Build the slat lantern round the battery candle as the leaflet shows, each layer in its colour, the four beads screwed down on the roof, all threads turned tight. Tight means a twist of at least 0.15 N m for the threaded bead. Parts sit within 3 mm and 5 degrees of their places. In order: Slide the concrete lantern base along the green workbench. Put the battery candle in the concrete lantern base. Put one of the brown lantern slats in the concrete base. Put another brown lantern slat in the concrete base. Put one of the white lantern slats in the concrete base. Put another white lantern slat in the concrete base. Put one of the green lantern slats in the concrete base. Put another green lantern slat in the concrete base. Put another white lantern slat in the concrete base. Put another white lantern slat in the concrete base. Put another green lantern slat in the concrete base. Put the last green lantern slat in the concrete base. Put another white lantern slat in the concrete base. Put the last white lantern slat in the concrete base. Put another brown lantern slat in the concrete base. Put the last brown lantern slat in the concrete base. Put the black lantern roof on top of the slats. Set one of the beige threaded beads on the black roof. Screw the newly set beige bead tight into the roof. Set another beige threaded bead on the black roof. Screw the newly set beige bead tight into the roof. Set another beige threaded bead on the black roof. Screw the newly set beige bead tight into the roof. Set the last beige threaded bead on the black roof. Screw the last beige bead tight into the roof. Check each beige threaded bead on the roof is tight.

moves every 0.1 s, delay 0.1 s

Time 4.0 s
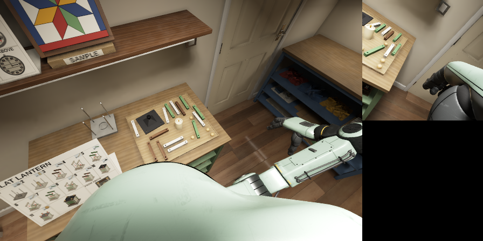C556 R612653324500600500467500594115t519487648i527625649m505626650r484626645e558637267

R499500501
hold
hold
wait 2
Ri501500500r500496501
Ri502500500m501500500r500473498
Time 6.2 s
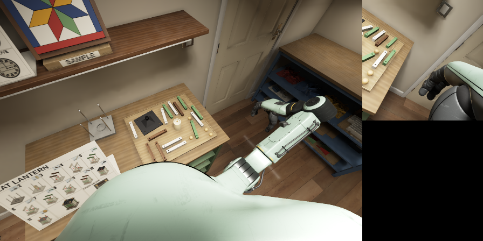C556 R597655353500600500464500593083t520502649i530602650m508606650r486548580e551636281

R476503548502498499500t500509500i500489500m500490500
R476503548502498499500t500510500i500489500m500490500
R476503547t500511500i500495500m500489500
R476503546501498500500t500511500i500495500m500495500
R473502545502497499500t500511500i500496500m500495500
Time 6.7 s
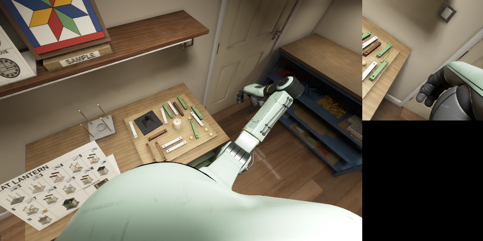C556 R582657383500600501461500592051t520516649i530587650m508587650r486548580e545629298

R470503543502498499500t500511500m500496500
R465503539502497500500t500504499i500496499m500496499r500500499
R460502534502496500500t500499500i501500500m500499500r500500499
R456503527503496499500t500501500r501500500
R453503522503495499500t500505500i500498500m500498500r501500500
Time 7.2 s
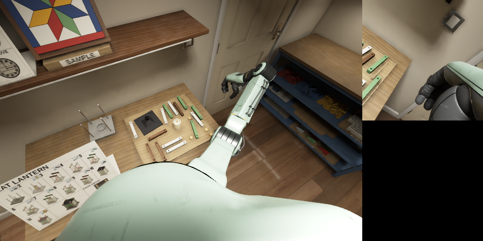C556 R563659404501600503455498589038t520525649i531582650m508583650r486548579e536625308

R450503517502494500500t501516497i499492498m500492498r500500497
R449503514502494500500t500501500i500501500m500501500r499500500
R448504512502494500500t499497501m500503501
R448503512502494500500r500500502
R449503512502494500500
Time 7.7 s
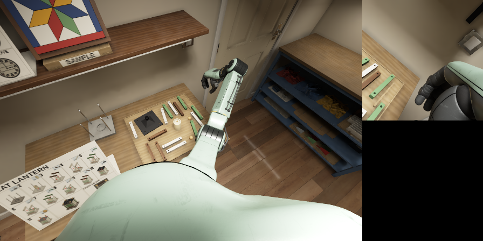C556 R535661413501600506445496583033t519531649i531582650m508582650r486548579e523629311

R449503512502494500500
R449503512502494500500
R449503512502494500500
R449503511502494500500
R448502511502494500500
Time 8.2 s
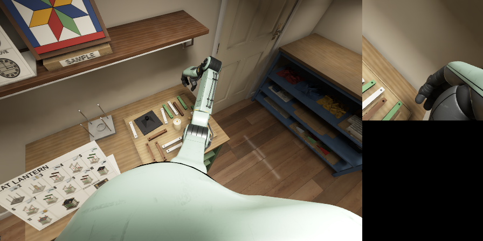C556 R506663420501600510435494576034t519530649i531583650m508582650r487548580e510630314

R448502510502494500500
R448502509502494500500
R448504504502493500500
R448504498503493501500
R449504491503493501500
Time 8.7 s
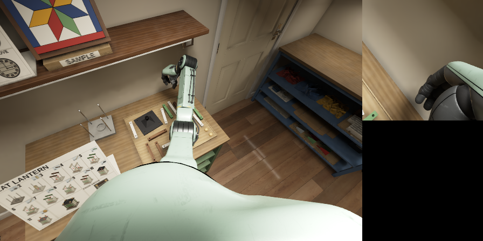C556 R479664425501599512427492568034t519530649i531583650m508582650r487548580e500628317

R450503485502493501500
R451502480502493501500
R453503475502492501500
R455503472502492501500
R456503471502492501500
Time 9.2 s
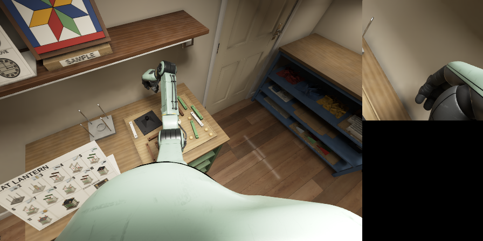C556 R452666416498599517419488557034t519530649i531583650m508582650r487548580e489635310

R457503470502492501500
R457503470502493501500
R456504471501493501500
R456504471501492501500
R456503471502492501500
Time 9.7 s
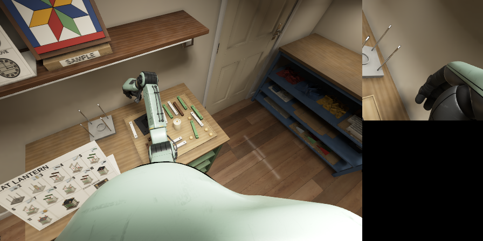C556 R424668398494598520411485543034t519530649i531583650m508582650r487548580e478643298

R457503471502492501500
R457503471502492501500
R456503470502493501500
R456503470501493501500
R458503472501493501500
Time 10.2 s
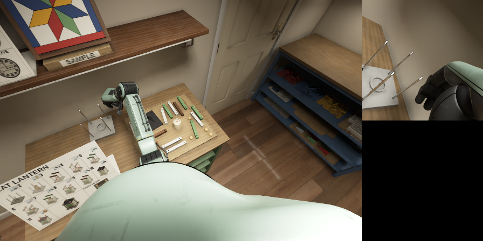C556 R402670383490597523406483530034t519530649i531583650m508582650r487548580e472646291

R463503475501493501500
R471502480501495501500
R485501490501497501500
hold
hold
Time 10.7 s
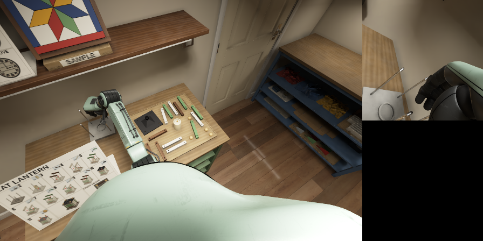C556 R384671371487596524404482519034t519530649i531583650m508582650r487548580e466647287

hold
hold
R496509498
R492518497500500499500
R495523498
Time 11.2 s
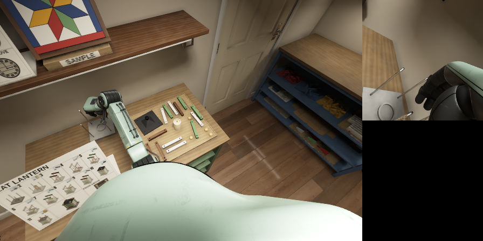C556 R383674371486596524404482519034t519530649i531583650m508582650r487548580e466647286

R498525499
R500527499
R501526500
R501525500
R500523500
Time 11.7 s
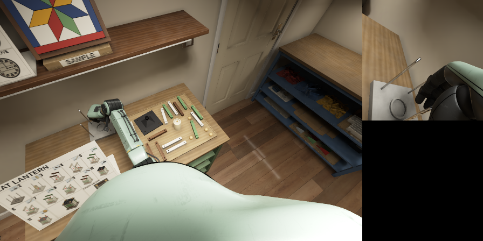C556 R382688370487596524403482519034t519530649i531583650m508582650r487548580e467648284

R500514500
hold
hold
hold
Rt500504500i500498500m500498500
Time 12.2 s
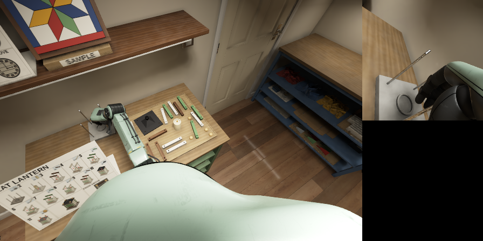C556 R382693370487596524404482519034t519530649i531583650m508582650r487548580e467649284

Rt500507500i500495500m500494500
Rt500507500i500495500
Rt500506500i500495500m500494500
Rt500505500i500495500m500494500
Rt500505500i500495500m500494500
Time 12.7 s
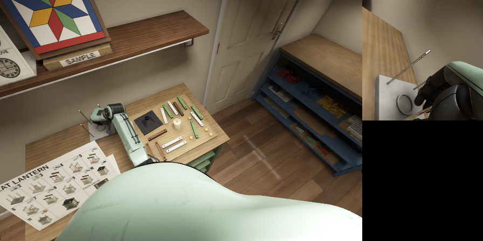C556 R382693370487596524404482519019t519538649i531576650m508575650r487548580e467649284

Rt500505500i500495500m500494500
Rt500505500i500494500m500494500
Rt500505500i500494500m500494500
Rt500505500i500494500m500494500
Ri500494500
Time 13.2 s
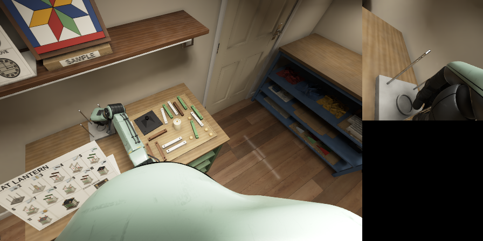C556 R382693370487596524404482519004t520545649i531568650m508566650r487548580e467649284

Rt500504498i499498499m500498498
Rt501514494i498495497m499495496r500500498
Rt503525489i497491495m499490494r500500496
Rt504531486i497488494m499488493
R499499499t505532485i497487494m499489494r500500496
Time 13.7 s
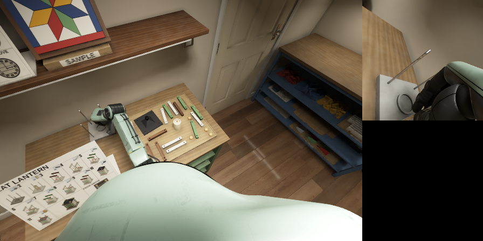C556 R383693370487596524403482519000t519550647i530562648m508558647r487548577e467649283

R500498493r500500497
R502498485r500500497
R504498478r500501497
R507499473m499490494r500501497
R508499472r500501497
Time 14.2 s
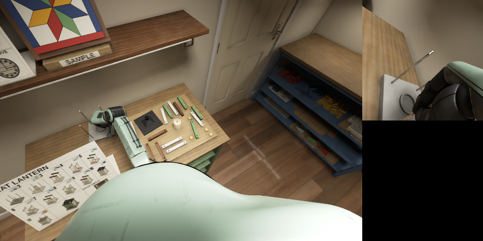C556 R385693363487596524404482520000t520555646i529560648m507558647r487549571e471653276

R508499474r500501497
R507500478t505522488m503491495
R505500482r500502498
R503500488
hold
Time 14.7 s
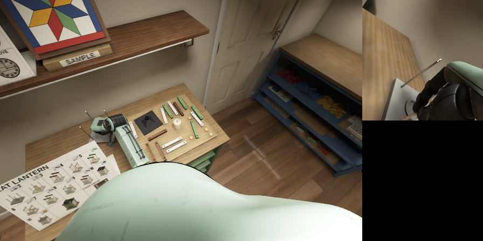C556 R388693353487596525404482520000t518559645i529563649m504559647r487551568e475656269

Rm502489494
hold
R502500496
R509500492
R516500488
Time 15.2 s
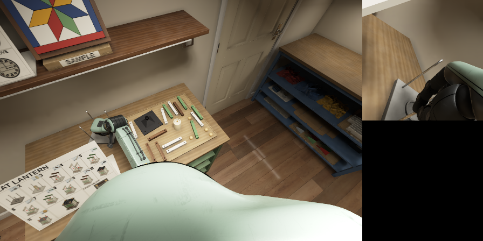C556 R390693352487596524404482520000t519559644i529564649m504559647r487552567e477657267

R521500485t505521489
R523500485
R522500485
R519501485
R517501485
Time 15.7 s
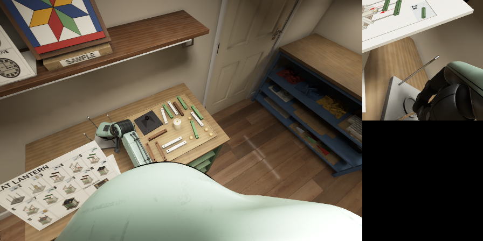C556 R400693345487596525404482519000t519559644i529564649m505559647r487552567e483660259

R516501484t504518490i498487495m502491495r500501499
R515501483t503511494i499491497m502494497r499501497
R513501484t501503497i500495498m502498499
R508501489t499496500i500499500m501501501r500501497
Rt498490502i501503501m500504502r500501500
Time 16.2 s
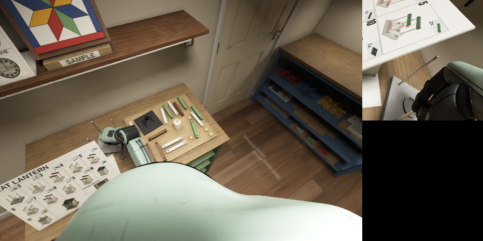C556 R406693338487596525404482520000t520557644i531564649m507560648r486552564e488662252

Rr500499503
Rt498492502m500503502r500498505
Rm500501501r500498505
Rt500494502i500504501m500504501r500499505
Rt500486502i500511501m500513501r500499507
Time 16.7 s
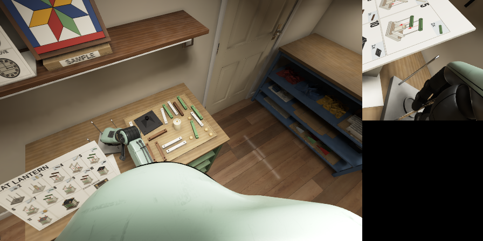C556 R406693338487596524404482520000t518547647i532568650m506565650r486550571e488662252

Rt500482501i500516500m501513499r501498508
Ri499512499m501515499r500499506
Rt501493500m501511499r500499504
Rm501507500r500500502
Rm501501500
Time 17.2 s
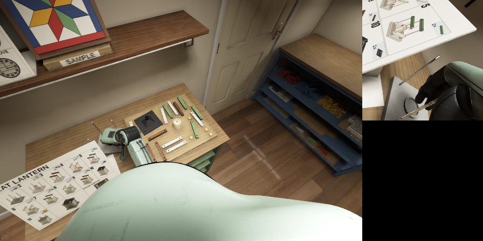C556 R406693338487596524404482519035t519529648i531583650m507584649r486548579e488662252

Rt500500501i500499500m501498500
Rt500501501
hold
R500500501
R499500502
R499500502
R499497502
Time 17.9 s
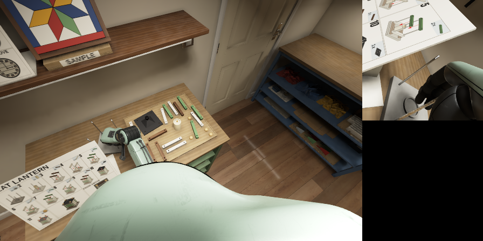C556 R406693338487596524404482519034t519530649i531582650m508583649r487548580e488662252

R499485501
R500472501
R501465501
R501465501
R500466501
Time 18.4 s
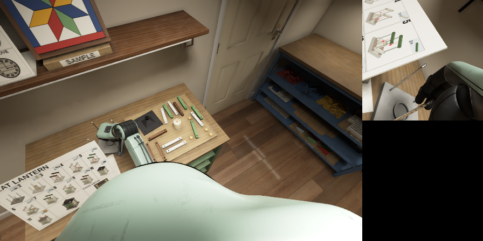C556 R406680339487596525404482519034t519530649i531582650m508583649r487548580e486661255

R500469501
R500482500
R500494500
hold
hold
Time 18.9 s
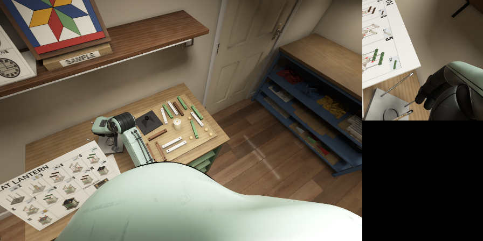C556 R406670339487596524404482519034t519530649i531582650m508583649r487548580e483660260

Ri499501500
Rt500495501i499507502m499495498
Rt500483502i496520503m498481484
Rt500470501i493531501m499470461
Rt500467498i494533496m500479456
Rt501475496i493521495m501491462
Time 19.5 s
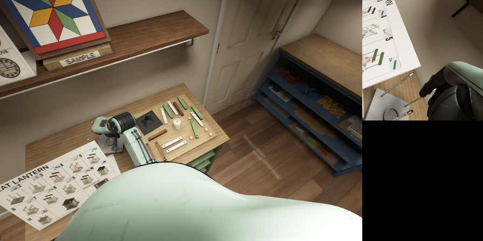C556 R406670339487596524404482519065t519501650i524616652m507554611r487548580e483660260

Rm501498483
Rt500494499m501498492
Rm500500496
Rm500501497
hold
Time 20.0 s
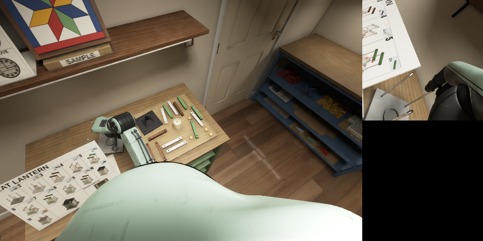C556 R406670339487596524404482519082t519487647i520623649m508552590r487548580e483660260

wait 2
R516503507498506500500t500508501i499496501
R532506515497513499500t500512501i499493501
R542508520497516499500t500513501i500491501
R547508522496517499500t500511500i500493499
R547508522496518498500t500510500
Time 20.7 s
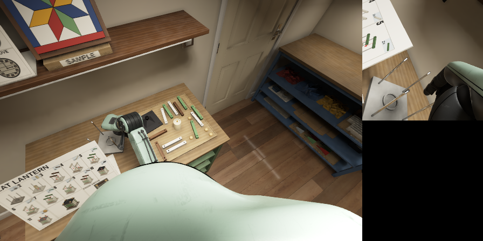C556 R421673346492597522409484538062t519500649i519610652m508552590r487548580e488661257

R547509523496518498500t500506500i500499498
R547509523496518499500t500505500i500497499
R548509523496518499500t500504500i500493500
R548509523496518499500t500504500i500496500
R548508523496518499500t500503500i500495500
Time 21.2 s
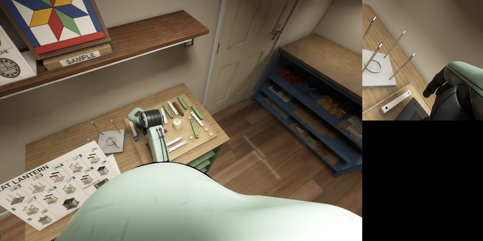C556 R445677357499599515425489565050t519510649i519605650m508552590r487548580e491661258

R548508523496518499500t500502500i500497500
R548509523496518500500t501513499i501487499m500500497r500500497
R548509523496518500500t500501500i500499500m500500499r500500499
R548508523496518500500t500497500i500502500m500500501r500500501
R548509523496518501500
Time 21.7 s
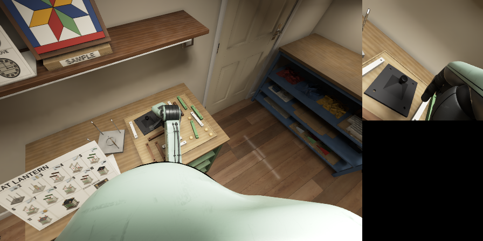C556 R475683370501600505455496589039t520517649i520597650m508552588r487548579e495660265

R546510522497517501500m500500501r500500501
R534518516498513500500
R520524510499508500500
R509517504
hold
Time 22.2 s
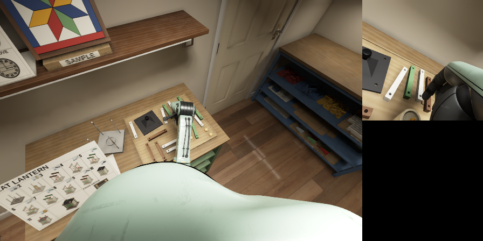C556 R493692379499600499477501597044t520513649i520600650m508552590r487548580e498659269

hold
hold
R500511500500501499500
R499522500
R499526500
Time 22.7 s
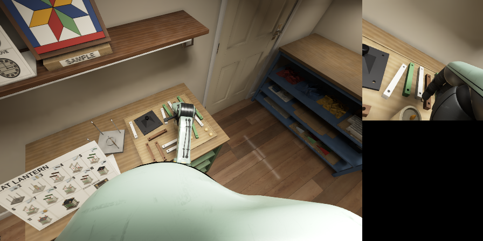C556 R493696379501600500478501598044t520513649i520600650m508552590r487548580e497659267

R500523500
R500514500
hold
hold
hold
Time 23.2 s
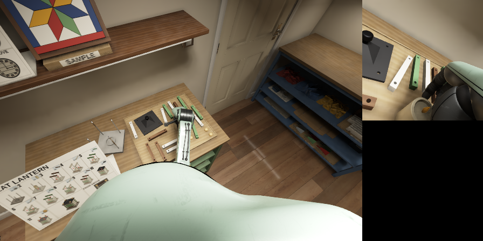C556 R493704379501600500478500598044t520513649i520600650m508552590r487548580e497659266

Rt500504500i500497500
Rt500506500i500495500
Ri500495500
Rt500504500i500495500
Rt500504500i500495500
Ri500495500
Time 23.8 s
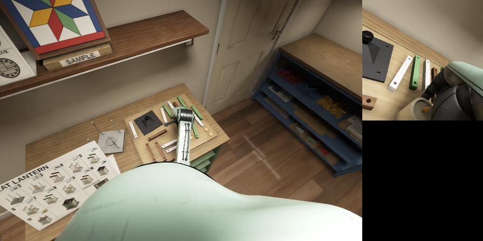C556 R493703379501600500478500598034t520520649i520592650m508552590r487548580e497659266

Rt500503500i500495500
Rt500503500i500495500
Rt500504500i500495500
Rt500503500
Rt501512498i501487498m500500497r500500497
Rt502522495i503478494m500499496r500500496
R498491499t502525494i503476493m500500496
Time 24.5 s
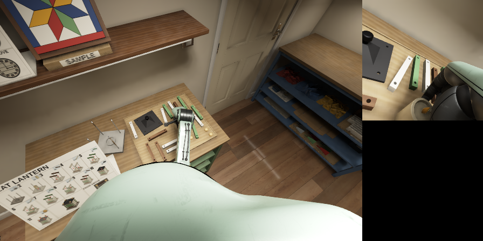C556 R493703379501600500478500598028t519523649i520587650m508552589r487548579e497659266

R496475499501499500500t502527494i504474493m500500496r500500496
R488464497501496500500m500500496
R475463494500492500500m500500496r500500497
R463469491499488500500m500500496r500501497
R454477489499485500500
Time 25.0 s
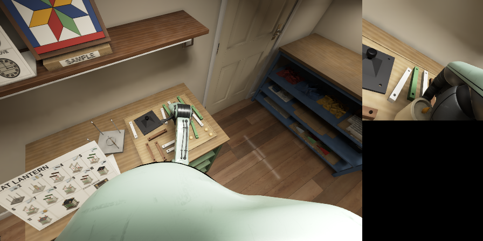C556 R485688377501600501470499595026t520524649i520586650m508552581r487549573e495659268

R450483488499484500500m500500496r500501497
R449485487499484500500
R449485487499484501500m500501498r500501497
R449485487499483501500
R449484487500483501500m500502499r500502499
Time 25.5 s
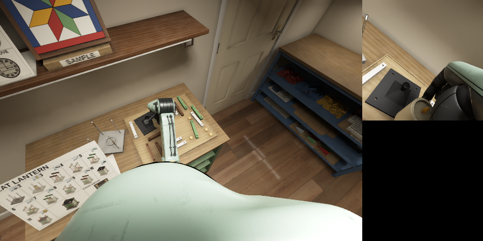C556 R457679370501600501442500582026t520524649i520586650m508553577r487550568e490658271

R449484487500484501500
R449484487499484501500
R449485488499484501500
R449485488499484501500
R449485487499484501500
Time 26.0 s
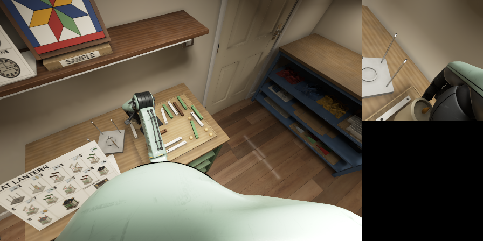C556 R432671363501600501422500563027t520524649i520586650m508554576r487552568e483655277

R450484487500484501500
R450484487500483501500
R450485487500484500500
R450486488500484501500
R455495489499486501500
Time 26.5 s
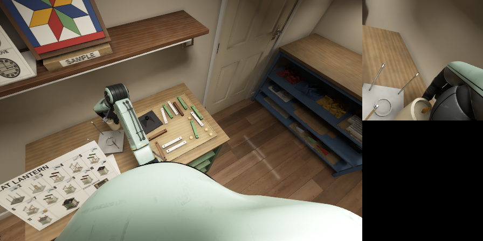C556 R401662355501600501405501532027t520524649i520586650m508554576r487552568e467647287

R464510491499489501500
R476523494500492501500
R490530497
R499533499
R501535500
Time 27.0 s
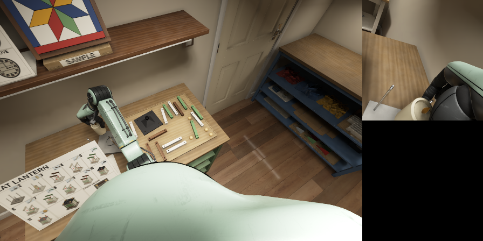C556 R386672352501600500401501517027t520524649i520586650m508554576r487552568e463646286

R501534501
R501534500
R501533500
R501531500
R501523500
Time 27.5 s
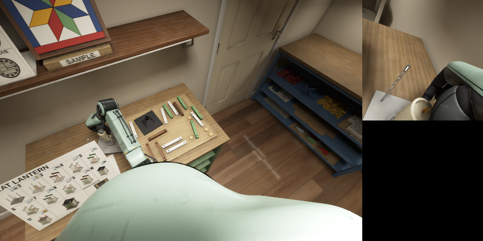C556 R387691352500600500402501517027t520524649i520586650m508554576r487552568e466649282

R500511500
R500502500
hold
hold
hold
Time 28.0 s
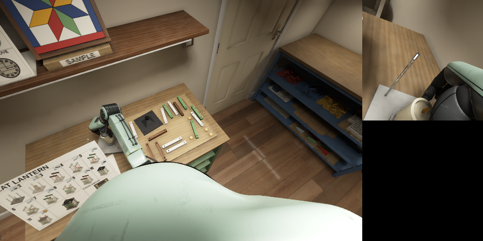C556 R387695352500600500402500517027t520524649i520586650m508554576r487552568e466649282

hold
hold
R500499500
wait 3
R500504500500499499500
R500507500
R500507500
R500506499
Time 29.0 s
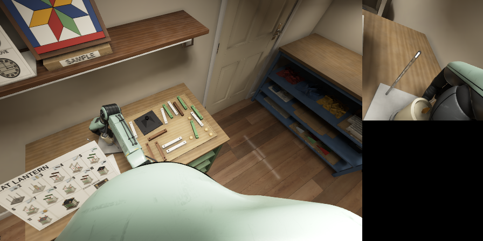C556 R387697352501600500401501517027t520524649i520586650m508554576r487552568e466649282

R501506499
R501506500
R500505500
R500505500
hold
